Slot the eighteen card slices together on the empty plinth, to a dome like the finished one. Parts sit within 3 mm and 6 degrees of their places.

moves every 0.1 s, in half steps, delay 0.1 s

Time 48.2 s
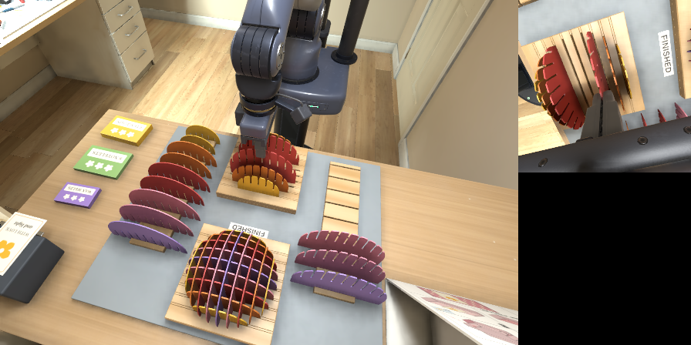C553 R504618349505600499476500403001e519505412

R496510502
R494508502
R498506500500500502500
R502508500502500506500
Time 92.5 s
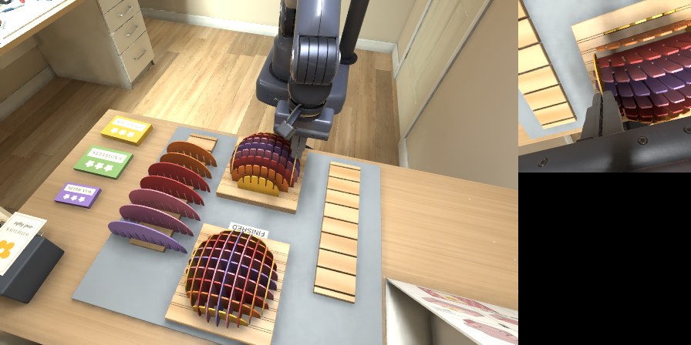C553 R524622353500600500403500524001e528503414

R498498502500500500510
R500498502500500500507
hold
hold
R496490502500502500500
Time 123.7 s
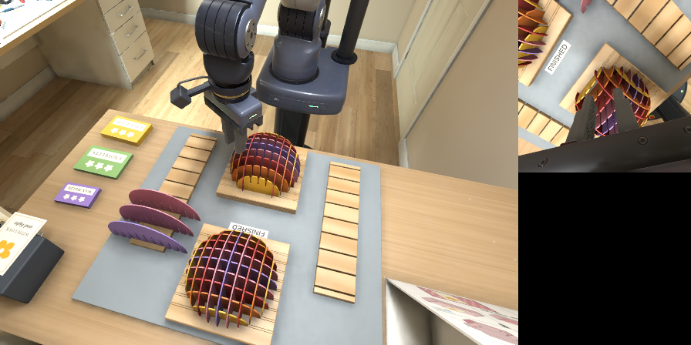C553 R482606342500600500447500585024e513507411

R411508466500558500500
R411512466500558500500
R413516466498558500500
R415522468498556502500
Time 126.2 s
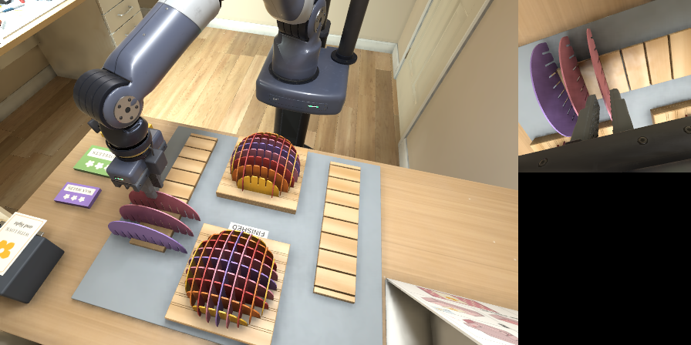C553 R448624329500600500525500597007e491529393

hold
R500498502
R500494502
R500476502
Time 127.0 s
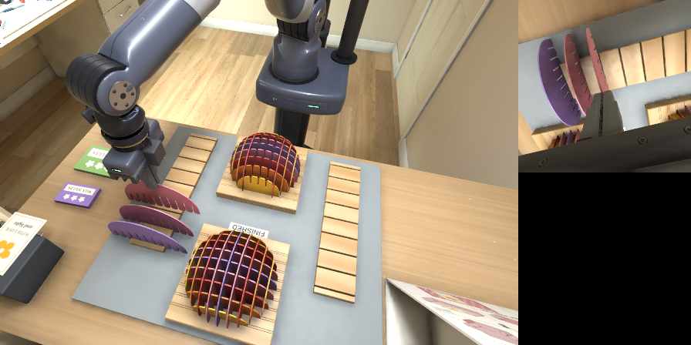C553 R450614330500600500513500599001e495523397

R559432533500442500500
R569440539500438500500
R573448542500440500500
R575454544500440500500
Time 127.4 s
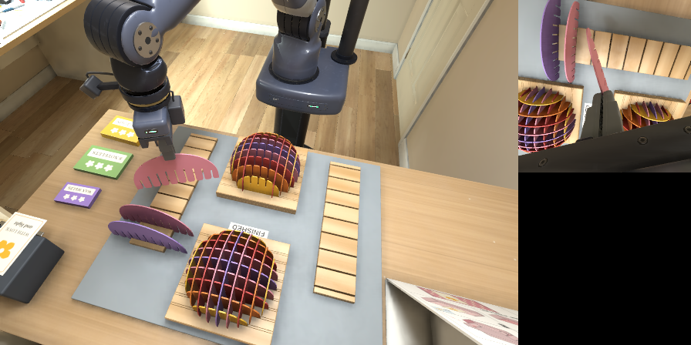C553 R463600337499600499469500595001e505511408

R577458546502438500500
R577466546502440500500
R581470548500440500500
R583476548500440498500
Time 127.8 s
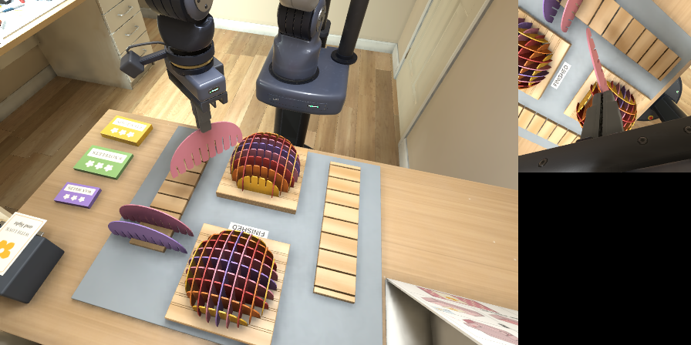C553 R480591347499600500430500571001e516502421

R583484548502440498500
R573496542502446500500
R561508535500454500500
R543520525500468500500
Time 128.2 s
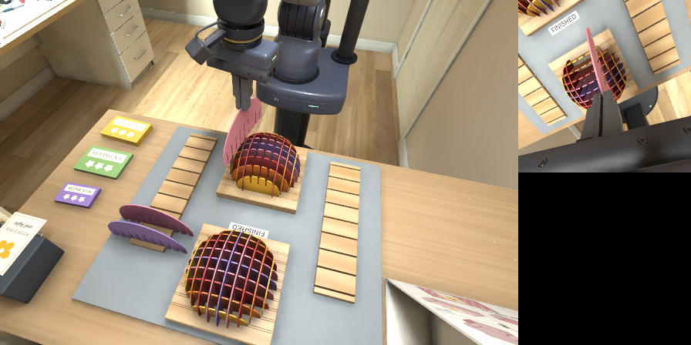C553 R498589356499600500406499535001e524497431

R522524514500486500500
R508516506500494498500
hold
hold
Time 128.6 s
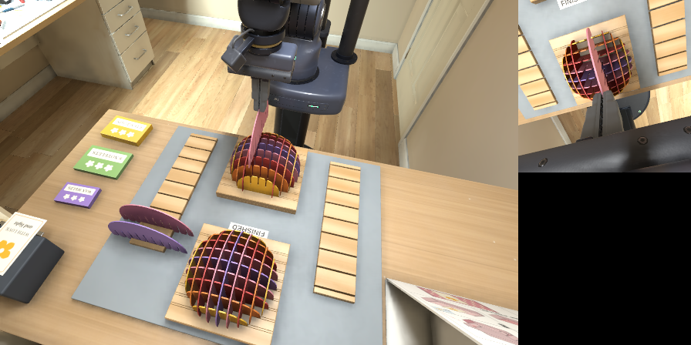C553 R502593359500600500403500524001e525497432

hold
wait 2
R498500500
hold
hold
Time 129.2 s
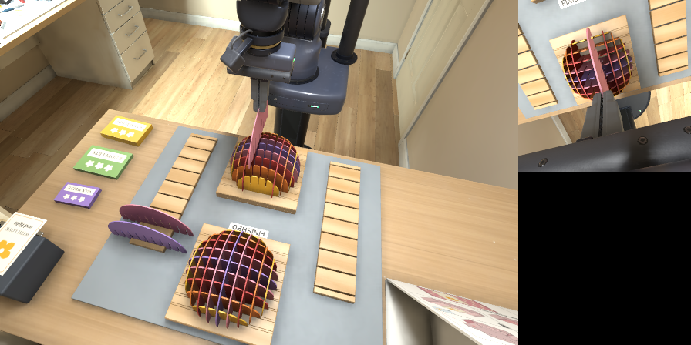C553 R502593359500600500403500524001e525497432

hold
R498508502
R498514504
R498518502
R500520502
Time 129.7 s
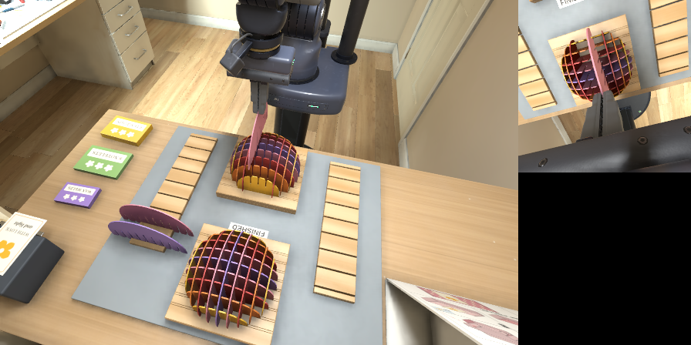C553 R502596359500600500403500524001e524498431

R500530502
R500536500
R498540500
R500540502
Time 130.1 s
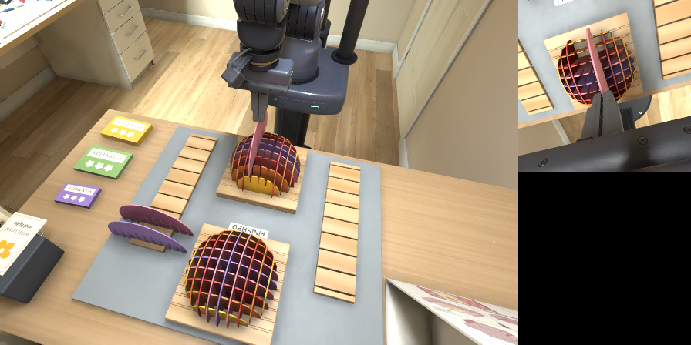C553 R502602359500600500403500524001e523499427

R500542502
R500540500
R500540502
R500538502
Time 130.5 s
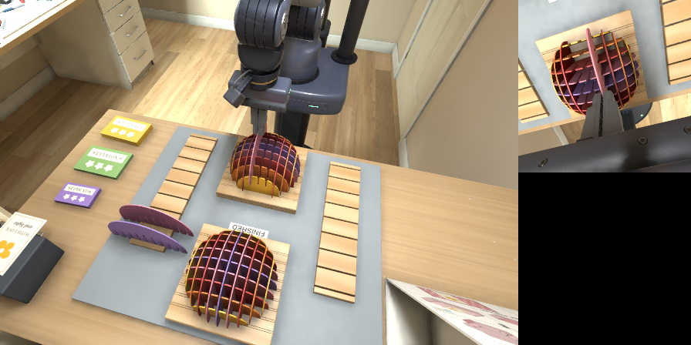C553 R502612359500600500403500524001e522500422

R498526500
R498516500
R500506502
hold
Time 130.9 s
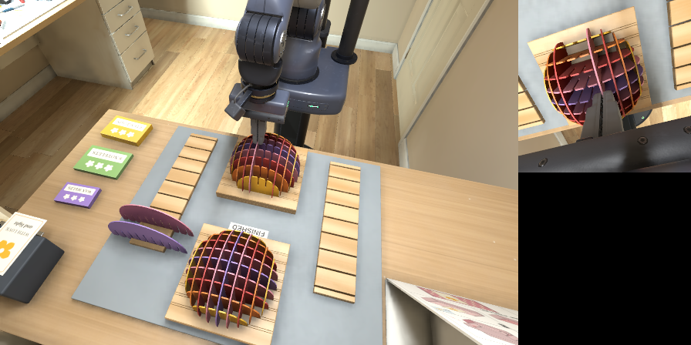C553 R502617359500600500403500524001e521502419

hold
R498498502500500500510
R498498502500500500507
hold
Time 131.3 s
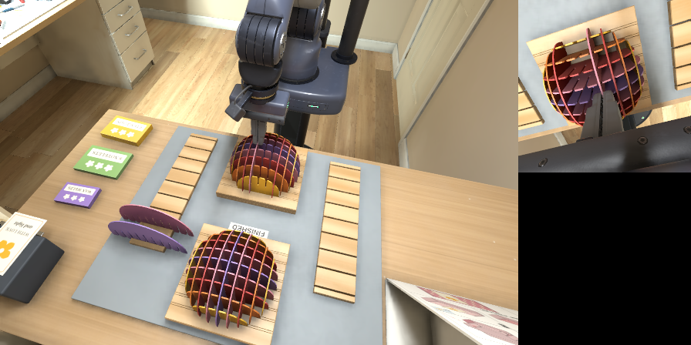C553 R502617359500600500403500524008e521501420

R500500500
R500496500500502500500
R496480498500504500500
R488464494500510500518
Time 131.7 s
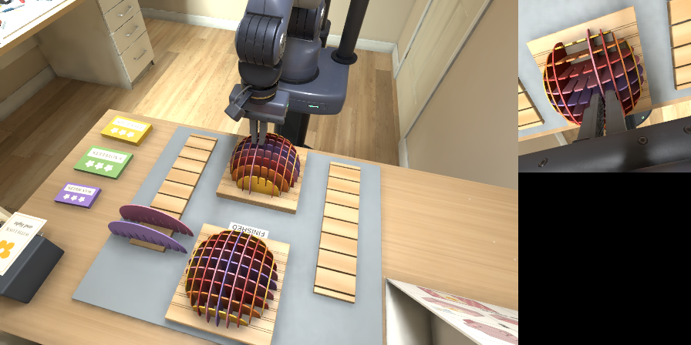C553 R502616359500600500403500525006e521501420

R468460479500530500500
R443462461500550500500
R427472448500560500500
R419482442500564500500
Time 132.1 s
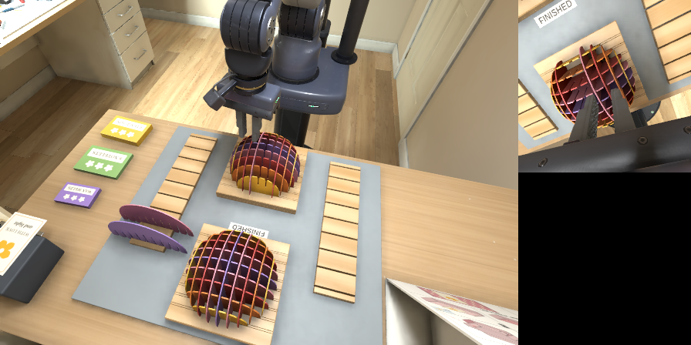C553 R493608353500600500414500550024e517503417

R415490440500566500500
R415496442500564500500
R415502442500564500500
R415508440498566500500
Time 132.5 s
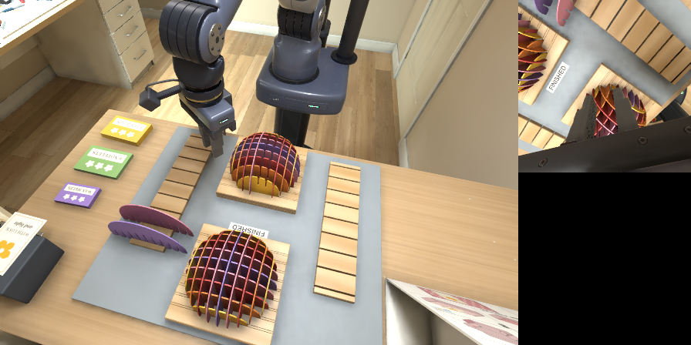C553 R474606339500600500448500585024e507511406

R417512440498566502500
R417516442500564502500
R423526446500562500500
R429534451498560500500
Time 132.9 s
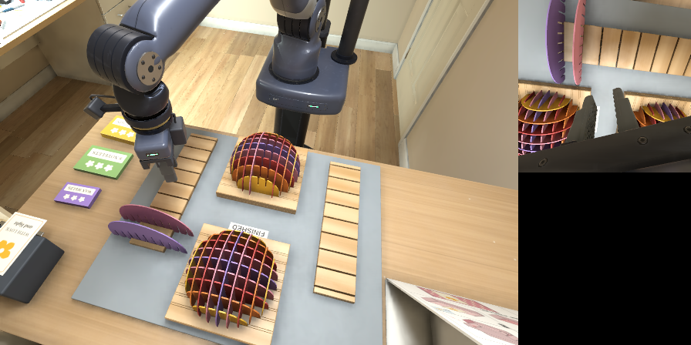C553 R455610326500600501495499600024e495526393

R451538465498542502500
R468538479498528502500
R486522490
R496506498498504500500
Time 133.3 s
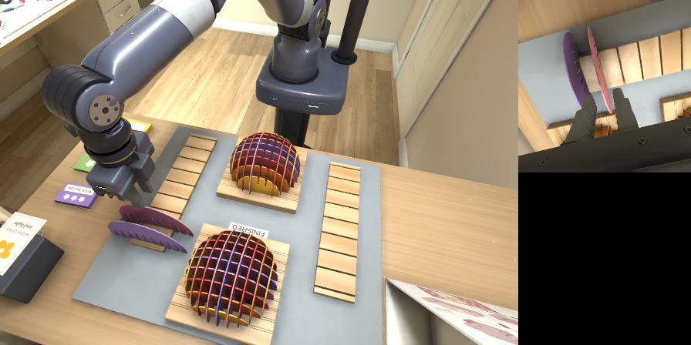C553 R445618319500600500524500597024e490536388

hold
hold
R502498502
R502500502
R502512502
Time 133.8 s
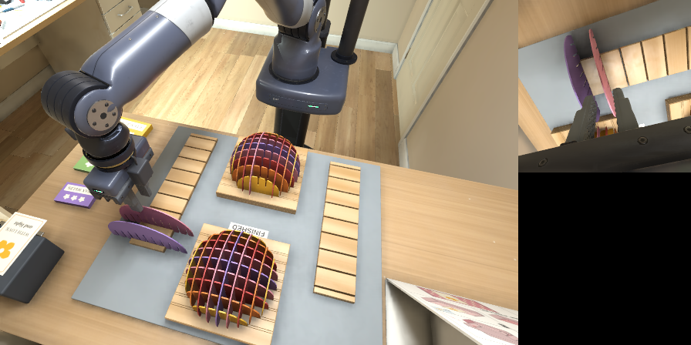C553 R445619319500600499525501597024e490536388

R502524502
R500524502
R500518502500500500492
R500510502
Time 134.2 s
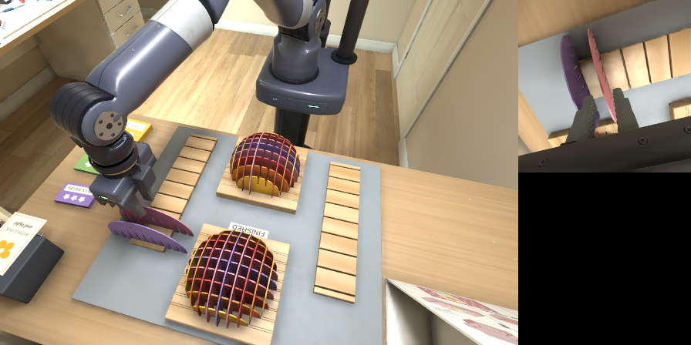C553 R445623319500600499525501597021e489538387

R502506502500500500479
hold
hold
hold
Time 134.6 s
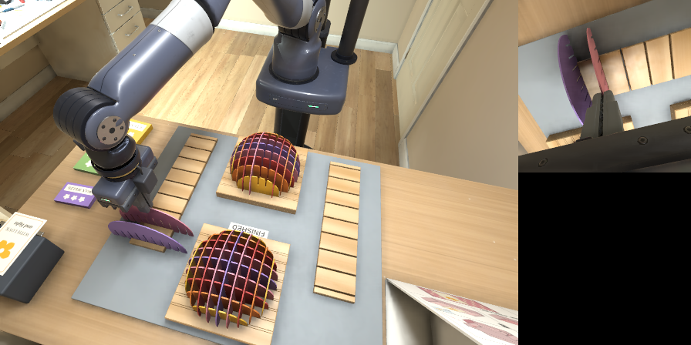C553 R446624319500600500525500597001e489538387

R500494502
R500476502
R502456504500496500500
R514438512500482500500
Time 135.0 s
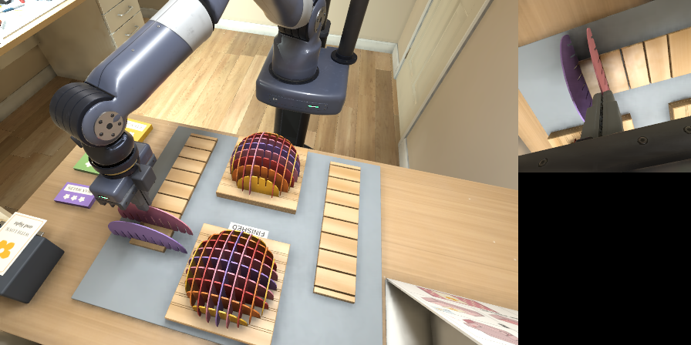C553 R446620319500600500524500597001e490536388

R530430519500466500500
R549430529500456500500
R563436537500448500500
R569446543500448500500
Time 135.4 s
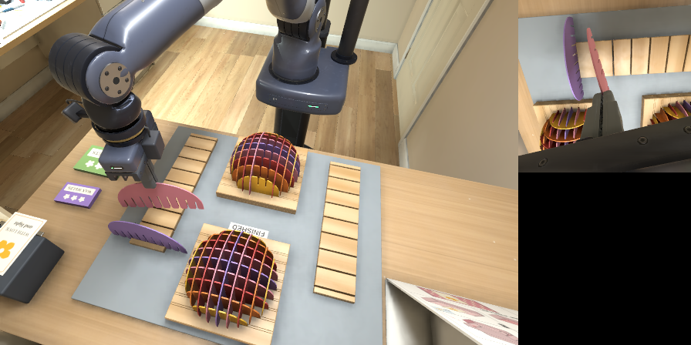C553 R455605325500600499492501600001e497523396

R573452544500448500500
R577458546502448500500
R579462548502448500500
R581466550500446500500
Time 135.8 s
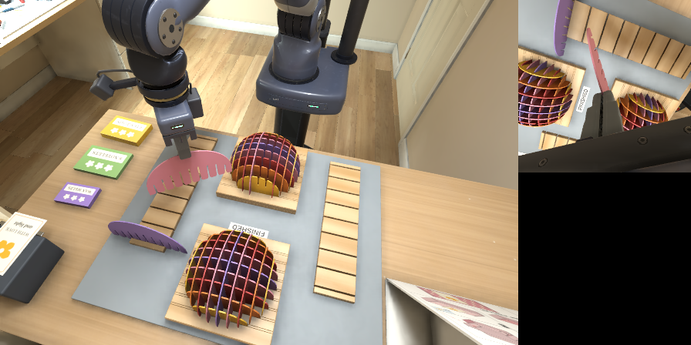C553 R472596334500600500453500588001e508510407

R581470550500446500500
R581476548502448500500
R583478550502448500500
R583482550500448498500
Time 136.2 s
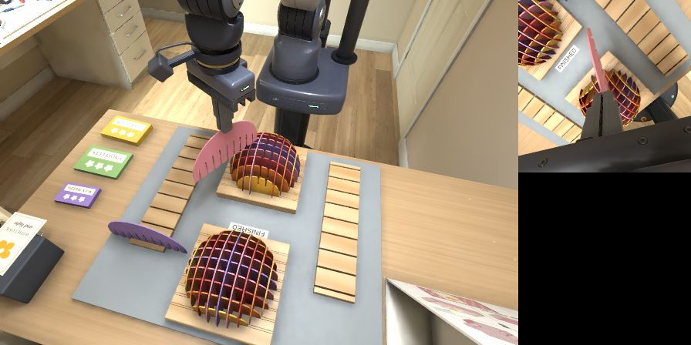C553 R493590346499600500419499558001e519502420

R581490550500448498500
R573500546500452500500
R567510541502458500500
R545518527502474500500
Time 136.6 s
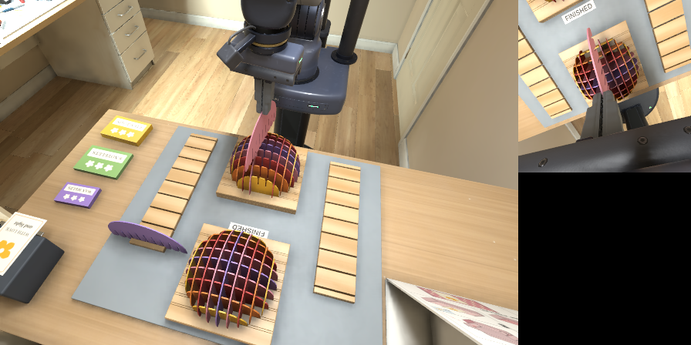C553 R507590355499600500405499530001e526498431

R524524515500486498500
R510516508
hold
hold
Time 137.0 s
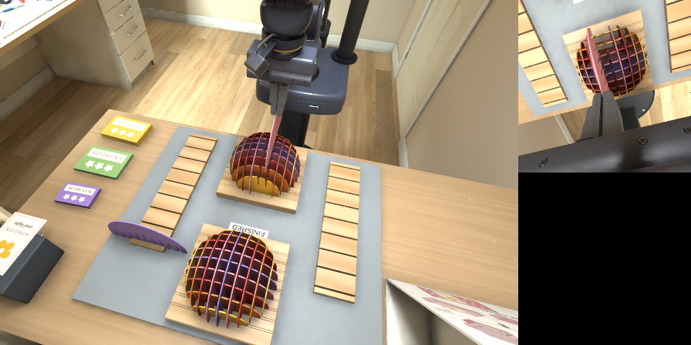C553 R511593357500600500403500524001e527497432

R498504500
R498512500
R500516500
R500520502
R500528502
